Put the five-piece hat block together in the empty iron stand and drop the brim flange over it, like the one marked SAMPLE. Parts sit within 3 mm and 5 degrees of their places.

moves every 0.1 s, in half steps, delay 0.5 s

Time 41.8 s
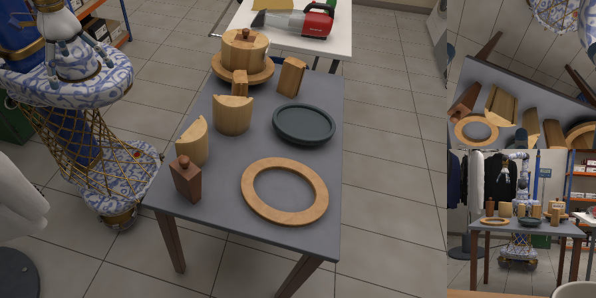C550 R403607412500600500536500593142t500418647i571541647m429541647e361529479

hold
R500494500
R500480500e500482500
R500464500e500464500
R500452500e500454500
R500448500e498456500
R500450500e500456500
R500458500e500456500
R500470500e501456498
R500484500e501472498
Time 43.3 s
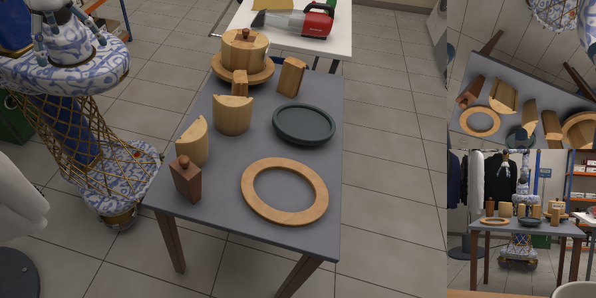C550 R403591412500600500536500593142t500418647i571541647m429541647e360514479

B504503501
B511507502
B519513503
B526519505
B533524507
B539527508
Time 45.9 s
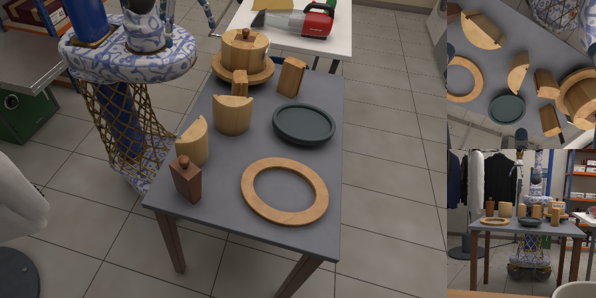C550 R470591433500600500529500596142t500418647i571541647m429541647e423513497

R506478482497530497500t500512500i490494500m510494500
R510512467496552493500t500510500i491495500m509495500
R514540455497570488500t500507500i491495500m509495500
R512554450498580484500t500505500i491495500m509495500
R512558448498584484500t500505500i497498500m503498500
R514558447500586484500t500506500i497498500m503498500
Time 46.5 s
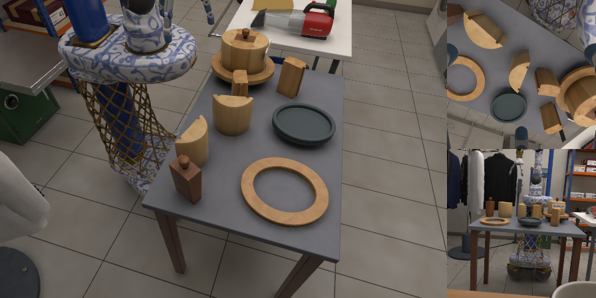C550 R469586433501600500531500595137t500423647i566538647m434538647e422513497

R514558447502586481500t500504501i489493500m511493500
R514560447501584479500t500498500i499500500m501500500
R514562447505584478500t500501499i501501499m499501499
R514566447507582478500t500502499
R511588452507574480500
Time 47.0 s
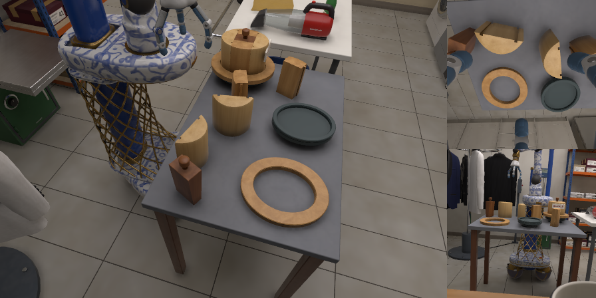C550 R473596421509599496581495558108t500436647i553531647m447531647e428513492

R509612461506564482500i501500500m499500500
R506618472505546486500
R502612483502528491500
R501588494
R498562500500504498500
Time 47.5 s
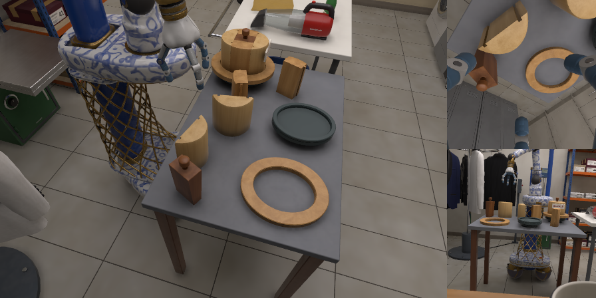C550 R477612407520597489596478485102t500440647i550529647m450529647e437514480

R499532502
hold
hold
hold
hold
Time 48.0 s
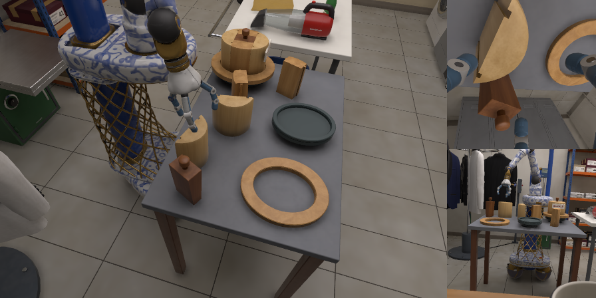C550 R479640400525596485582471450102t500441647i551529646m449529646e448521463

hold
R502518500
R504538499
R502550500
R500548500500500498500
R500546502
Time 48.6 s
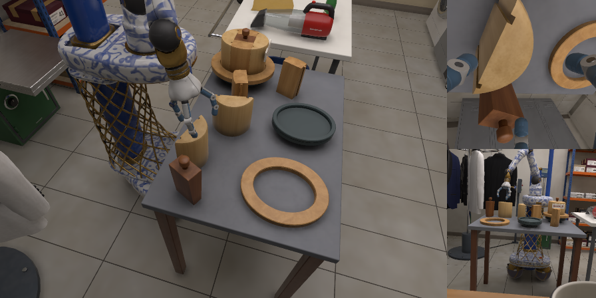C550 R479644400525596485581470450102t500441647i551529646m449529646e448522460

R500542500
R500538500
R500532500
R500518500
R500506500
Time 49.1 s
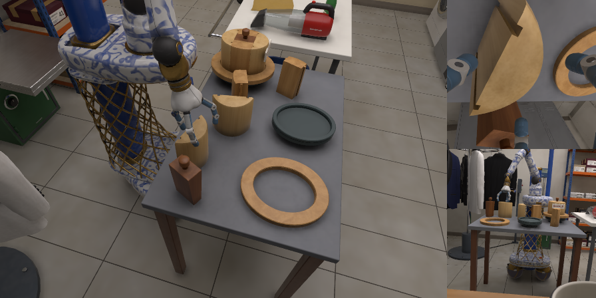C550 R479654400526595485581470450102t500441647i551529646m449529646e449526453

hold
hold
Rt500503500i497499500m503499500
Rt500509500i492496500m508496500
Rt500512500i489494500m511494500
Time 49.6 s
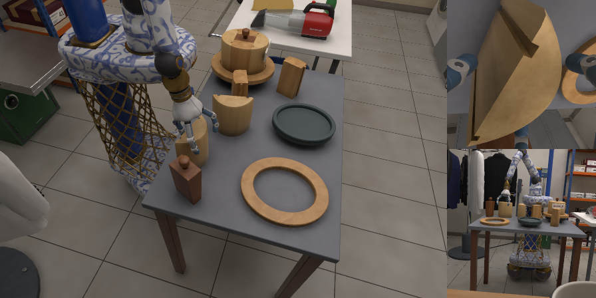C550 R480662400526595485581470450102t500441647i551529646m449529646e447531444

Ri489494500m511494500
Rt500505500i490494500m510494500
Rt500505500i490494500m510494500
Rt500510500i491495500m509495500
Rt500511500i496498500m504497500
Rt500504499i495497499m505497499
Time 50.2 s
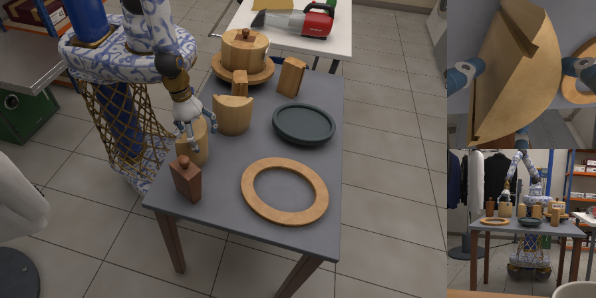C550 R480662400526595485581470450083t500451647i543525646m457525646e447531444

Rt500512497i484489495m516490495
Rt500520494i474483489m526484489
Rt500523493i473483488m527483488
Rt500524493i476484489m523484489
R502498500t500524493i479484490m521484490
R502494500i479483490m520483490
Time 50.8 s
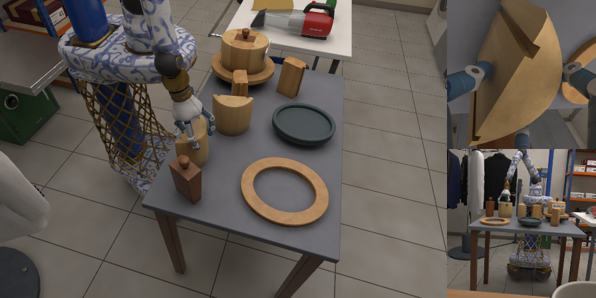C550 R479662400526595485581470450065t500457647i534521647m466520647e447531444

R502486500t500523494
R500476500t500525493i480483490
R500460500t500524494m519483491
R502442501
R511426502i481482491m519482491
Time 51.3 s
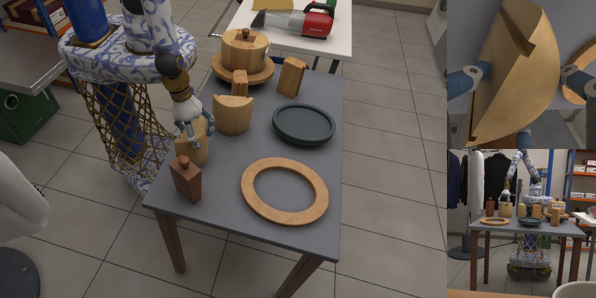C550 R479662400526596485581470450059t500456646i529519646m472519646e448531445

R521422503500498502500
R528436504
R528456504t500525493i482483491m518483491
R517478502
R506490501i483482491m517483491
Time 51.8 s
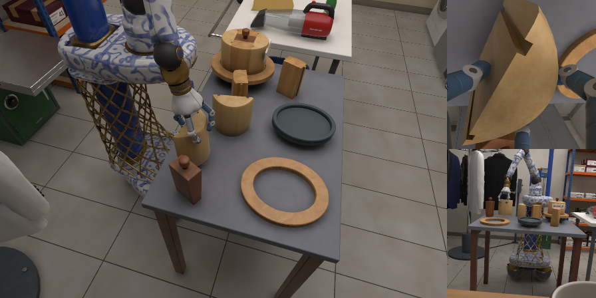C550 R480655400526595485581470450058t500456647i528518645m471518645e449527451

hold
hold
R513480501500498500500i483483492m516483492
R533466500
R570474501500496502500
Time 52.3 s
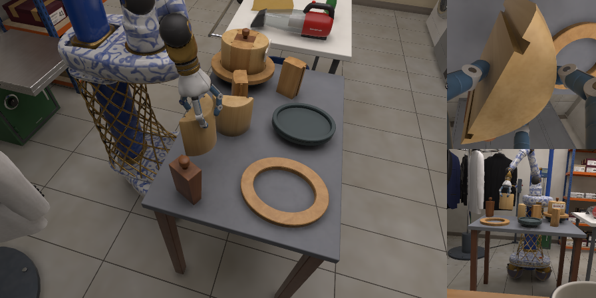C550 R486641401526596485582470451058t500455647i528517645m472517645e451522462

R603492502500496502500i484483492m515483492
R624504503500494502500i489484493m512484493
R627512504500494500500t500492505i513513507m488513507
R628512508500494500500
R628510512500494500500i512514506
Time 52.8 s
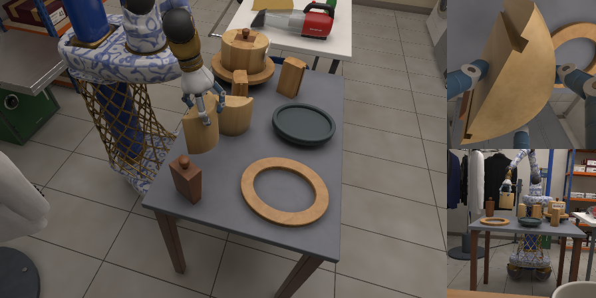C550 R489637401526595486582470452058t500454647i529516645m472516645e451521464

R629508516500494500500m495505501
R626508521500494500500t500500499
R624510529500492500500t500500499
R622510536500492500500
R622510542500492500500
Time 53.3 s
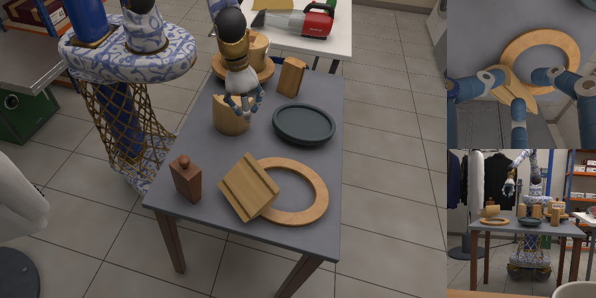C550 R519638402524596488585473455041t500469646i525512645m476512645e468529463

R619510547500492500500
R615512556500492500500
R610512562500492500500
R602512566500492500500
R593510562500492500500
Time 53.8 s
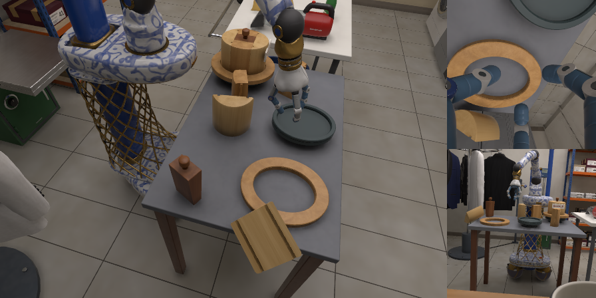C550 R553640408523597490588475460051t500466646i529517647m471517646e486543464

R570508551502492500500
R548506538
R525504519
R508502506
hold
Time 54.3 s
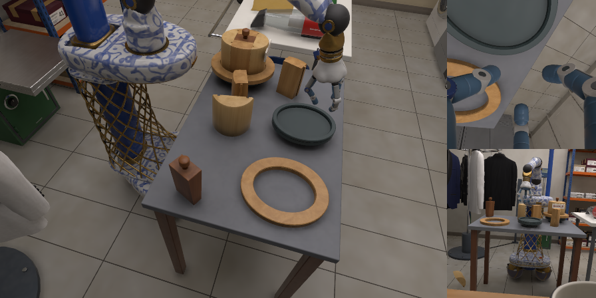C550 R582643423521597491591477467052t500466646i529517647m471517646e501562468

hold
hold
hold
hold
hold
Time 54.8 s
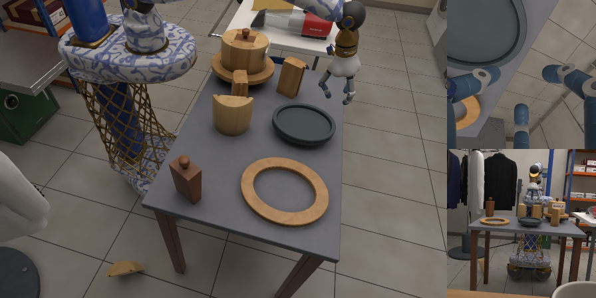C550 R594644432521597493593478470052t500466646i529517647m471517646e506575469

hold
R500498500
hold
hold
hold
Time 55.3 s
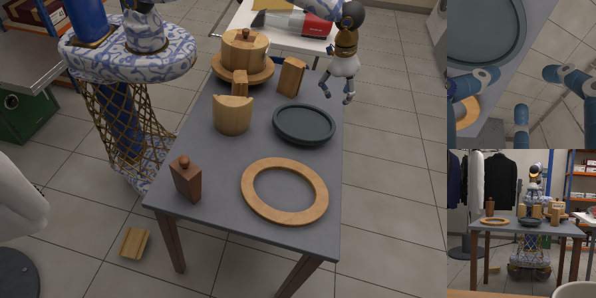C550 R593644432522597493593477470052t500466646i529517647m471517646e506574469

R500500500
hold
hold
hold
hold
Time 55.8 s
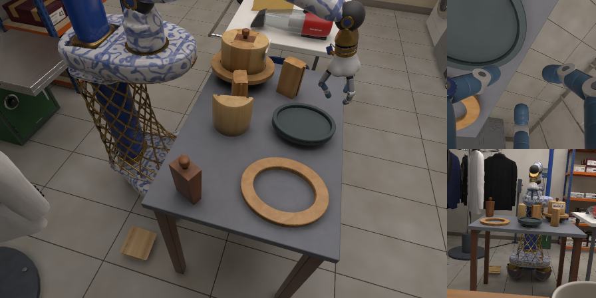C550 R594644432522597493593477470052t500466646i529517647m471517646e506574469

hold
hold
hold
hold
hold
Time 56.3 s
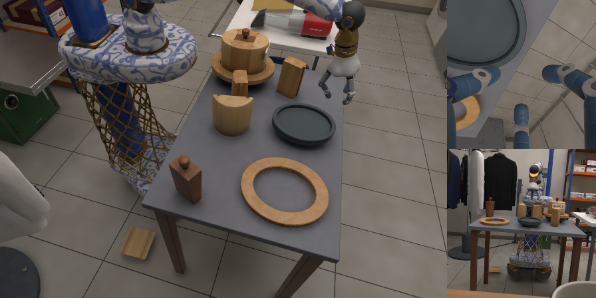C550 R594644432522597493593477470052t500466646i529517647m471517646e506574469

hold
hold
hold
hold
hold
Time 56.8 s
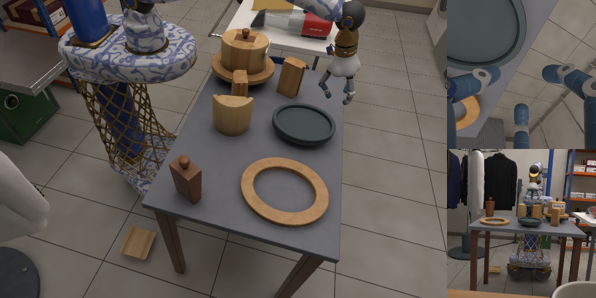C550 R594644432522597493593477470052t500466646i529517647m471517646e506574469

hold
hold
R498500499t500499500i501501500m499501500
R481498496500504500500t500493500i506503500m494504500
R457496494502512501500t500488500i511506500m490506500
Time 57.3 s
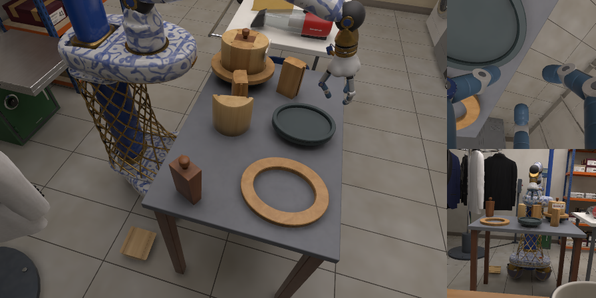C550 R594644432522597493593477470052t500466646i529517647m471517646e506574469

R429494488507520502500t500484500i514508500m486508500e474422521
R407494482507528502500t500483500i515509500m485509500e464412519
R388494478507534504500t500483500i516509500m484509500e454410513
R376492475510536506500t500483500i516509500m484509500e450420508
R372492474510538506500t500482500i516509500m484509500
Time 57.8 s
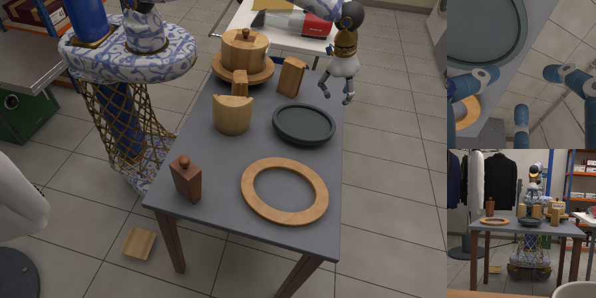C550 R592644431522597493592477469056t500464646i531518647m469518646e506572470

R372492474510540506500t500483500i516509499m484509499
R372492472508540506500t500488500i512507499m487507499
R372494474508540506500t500493500
R372494474508538506500t500496500i503502500m497502500
R372494472508538506500t500498500
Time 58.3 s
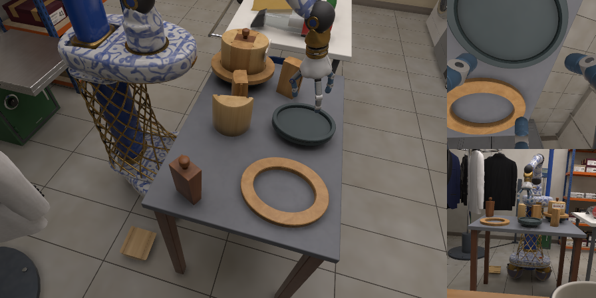C550 R567643427519598494581481445108t500438647i553531647m447531647e495549474

R372492472508540508500
R372492472506540509500
R372494474506540507500
R372494474506540507500
R374492471506540507500
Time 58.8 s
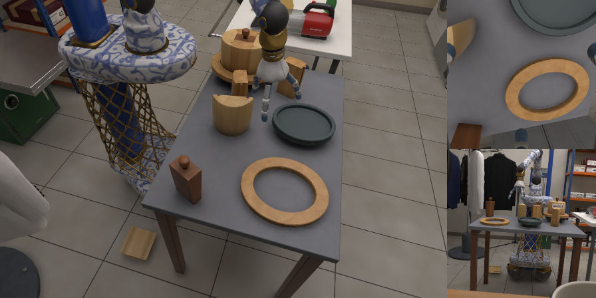C550 R533641420514599495557488419142t500418647i571541646m429541646e481534474

R374492471504538507500
R372494472504538507500e477492489
R372494474504538509500e481496488
R387494476502536508500e482498484
R402496479502530508500
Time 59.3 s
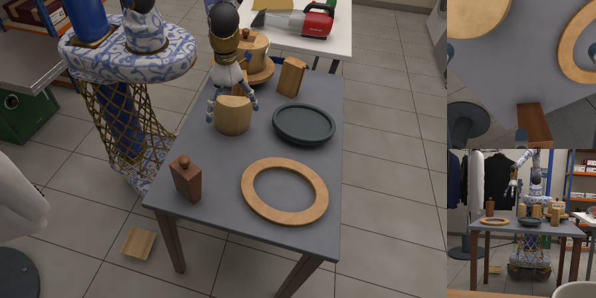C550 R499640413508600497524496403142t500417647i571541647m429541646e468526472

R426496483501522506500
R450498488501516504500
R474498494
hold
hold
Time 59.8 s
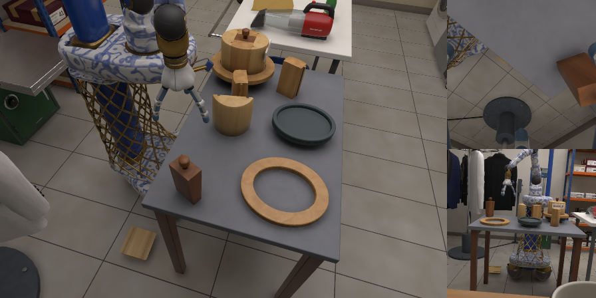C550 R466638407503600499490499401142t500417647i571541647m429541646e460523469

hold
hold
hold
B493499500
B481498500
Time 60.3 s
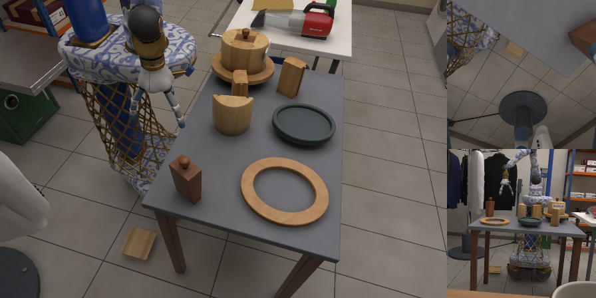C550 R454638404501600500478500402142t500417647i571541647m429541646e459523466

B467497500
B455495500
B446494500
B440493500
B437493500
